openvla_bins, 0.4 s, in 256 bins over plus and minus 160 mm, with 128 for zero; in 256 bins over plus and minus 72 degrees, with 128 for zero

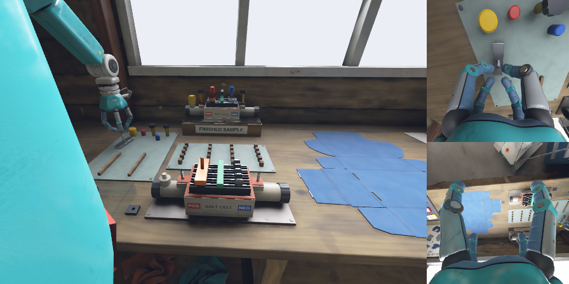R 253 -200 52, 0 88 47, -61 -37 70, 126, tips 0 -73 123, 72 0 123, 0 72 123, -72 0 123. L -349 -53 651, 1 88 47, 86 -25 45, 22, tips 0 18 123, 18 0 123, 0 -17 123, -18 0 123. Base. Head 53 28. Camera 328, 0 -88 -47

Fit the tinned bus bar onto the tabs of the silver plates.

128 128 128 128 128 128 255 128 128 128 128 128 128 128 128 128 128 128 128 128 152 142 128 129 128 45 128 128 128 128 128 128 128 128 128 128 128 128 128 128 128 128 128
